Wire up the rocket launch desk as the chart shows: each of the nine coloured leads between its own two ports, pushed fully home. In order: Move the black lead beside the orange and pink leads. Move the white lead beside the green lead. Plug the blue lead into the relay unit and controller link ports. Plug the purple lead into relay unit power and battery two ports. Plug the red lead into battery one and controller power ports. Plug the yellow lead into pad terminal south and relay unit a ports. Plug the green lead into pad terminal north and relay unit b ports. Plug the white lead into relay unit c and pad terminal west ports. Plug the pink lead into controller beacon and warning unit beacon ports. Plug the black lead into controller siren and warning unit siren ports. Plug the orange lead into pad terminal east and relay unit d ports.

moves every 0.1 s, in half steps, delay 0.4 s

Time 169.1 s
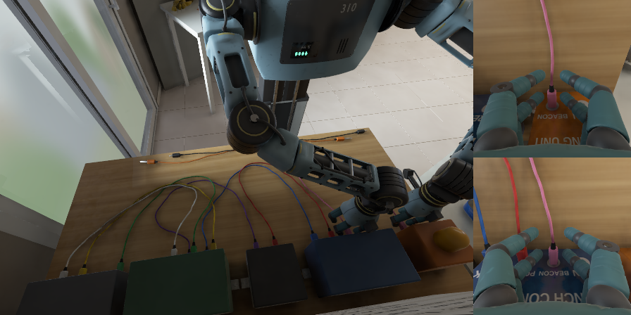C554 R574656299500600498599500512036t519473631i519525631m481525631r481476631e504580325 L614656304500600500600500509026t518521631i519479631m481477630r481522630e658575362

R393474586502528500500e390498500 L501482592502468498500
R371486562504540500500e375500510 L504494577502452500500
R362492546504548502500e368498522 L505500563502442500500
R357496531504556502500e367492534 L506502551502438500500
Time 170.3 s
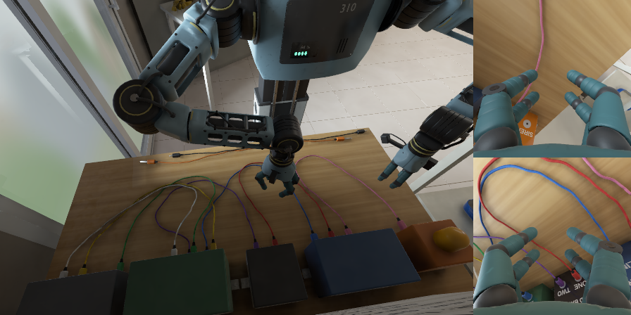C554 R522643325501600498586499448039t519473631i519528631m481527631r481473631e450573334 L616647334500600499570500571039t518528631i519473631m481473631r481527631e671569382

R353510507502562502500 L513506535500438500500
R355516509502558502500 L517508535500438500500
R357524511500552502500 L519512540502440500500
R362534516500544502500 L521516542502444500500
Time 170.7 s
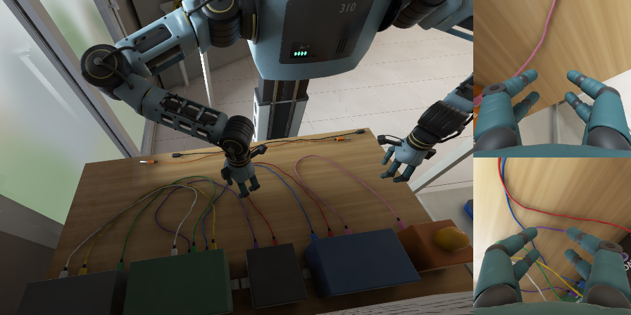C554 R495644326501600499556499417039t519473631i519528631m481527631r481473631e430566354 L618648340500600499537501593039t518528631i519473631m481473631r481527631e672568387

R374540516500536500500 L521520544500450500500
R402538519500524500500 L517522539500466500500
R431532515500514502500 L514524533
R461520509 L508518523
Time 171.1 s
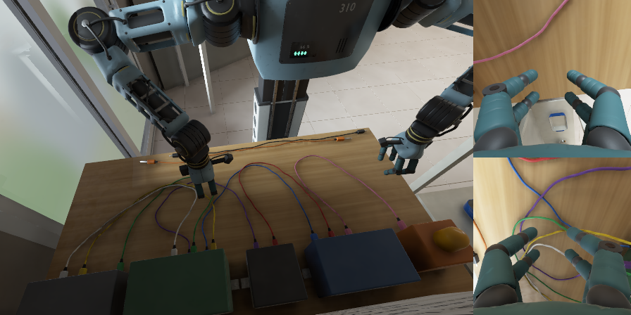C554 R469647328500600500524500403039t519473631i519528631m481527631r481473631e422556373 L621650346500600500499500600039t518528631i519473631m481473631r481527631e674566393

hold
hold
hold
hold
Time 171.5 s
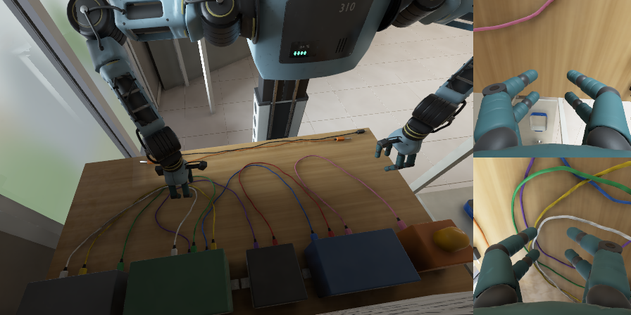C554 R452654330500600500509500400039t519473631i519528631m481527631r481473631e421551381 L624654353500600500480500598039t518528631i519473631m481473631r481527631e674564398

hold
R502498502
R504498502
hold
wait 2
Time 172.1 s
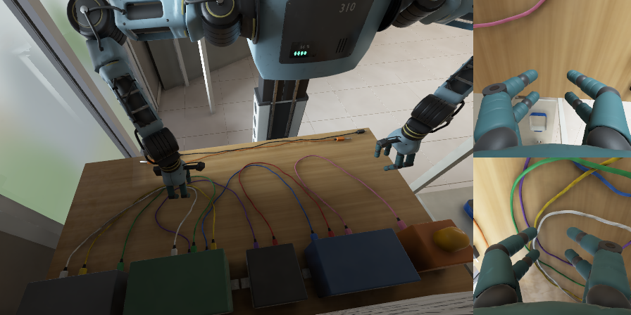C554 R451655331500600500509500400039t519473631i519528631m481527631r481473631e421551381 L624654354500600500480500598039t518528631i519473631m481473631r481527631e674564399

B499500500
B492499500
B478498500
B464497500
B452496500
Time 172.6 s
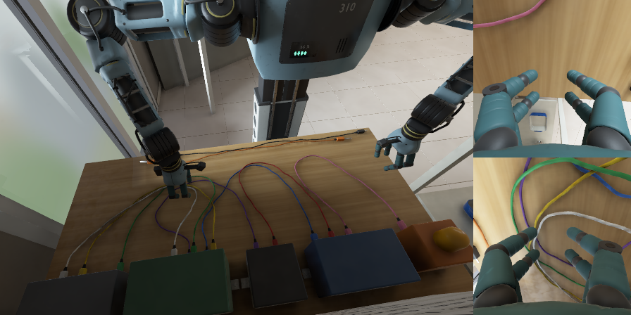C554 R451655331500600500509500400039t519473631i519528631m481527631r481473631e421551381 L624654354500600500480500598039t518528631i519473631m481473631r481527631e674564399

B445495500
B443494500
B446495500
B454496500
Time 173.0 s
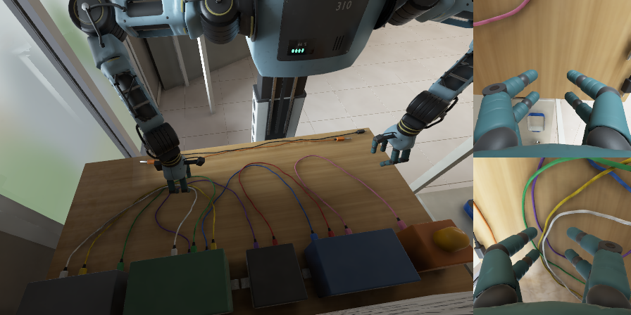C554 R450655338500600501509501400039t519473631i519528631m481527631r481473631e419550390 L622655361500600501480499598039t518528631i519473631m481473631r481527631e673563408

B466497500
B481498501
hold
hold
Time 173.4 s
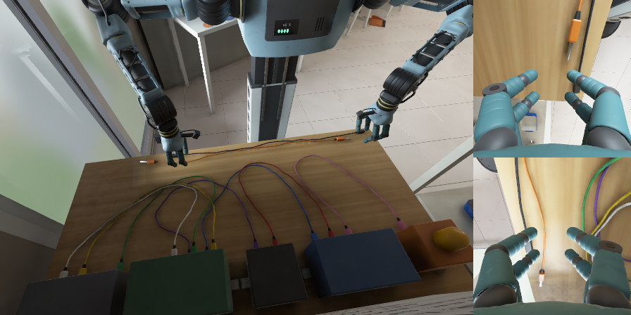C554 R444654364500600500509500400039t519473631i519528631m481527631r481473631e414551413 L616654387500600500480500598039t518528631i519473631m481473631r481527631e667564431

R502502494
hold
hold
hold
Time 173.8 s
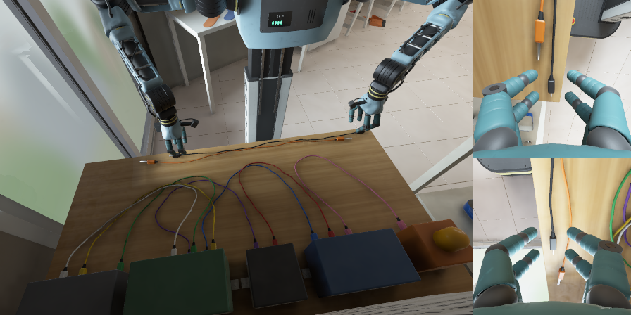C554 R442654373500600499509500400039t519473631i519528631m481527631r481473631e412551422 L614654396500600500480500598039t518528631i519473631m481473631r481527631e665564441

hold
hold
R500474500
R502444504
